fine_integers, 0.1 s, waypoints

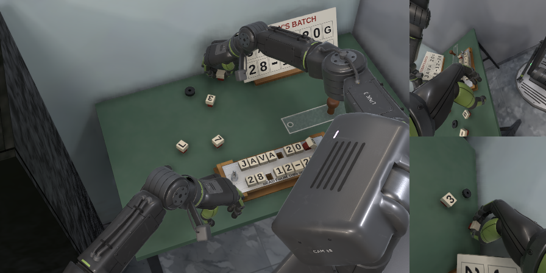R 670 -427 33, 12 -23 -97, 86 51 -2, 21, tips 15 29 124, 23 65 125, 6 64 125, -10 40 64, -21 39 57. L 325 -56 126, 1 0 -100, 30 95 0, 38, tips 15 -21 125, 24 -73 126, 6 -73 126, -10 -40 66, -21 -40 59. Base. Camera -29 304 1130, 43 -40 -81, -73 -68 -5
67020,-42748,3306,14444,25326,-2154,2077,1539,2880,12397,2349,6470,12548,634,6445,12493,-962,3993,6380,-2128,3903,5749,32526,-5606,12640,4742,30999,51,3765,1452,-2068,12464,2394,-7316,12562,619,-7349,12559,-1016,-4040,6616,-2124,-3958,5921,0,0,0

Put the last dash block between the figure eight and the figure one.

66882,-42595,3517,14401,25343,-2151,577,1595,3914,12151,2259,5888,12332,629,5980,12298,-965,3997,6222,-2060,3897,5634,32521,-5600,12642,4742,30997,44,3807,1465,-2049,12465,2322,-7353,12559,616,-7382,12556,-1020,-4044,6634,-2154,-3959,5845,3,10,4
